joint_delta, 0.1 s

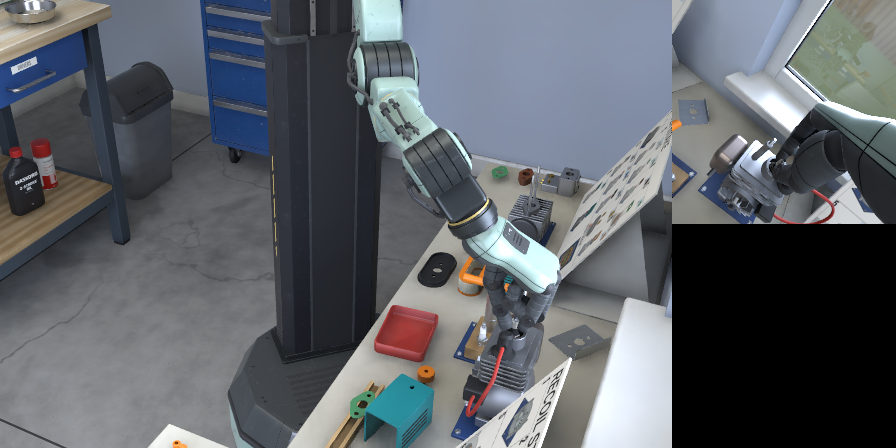R joints 10 37 63 32 -81 -61, 749 -1 191, 0 0 -100, 62 78 0, 0, tips 19 45 148, 23 68 150, 8 54 76, -13 52 67. Torso joints 789. Camera 1486 -505 887, -80 27 -53, 31 95 0

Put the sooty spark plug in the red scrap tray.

R506548416532461376500t503515495i501486495m500499501r500500500
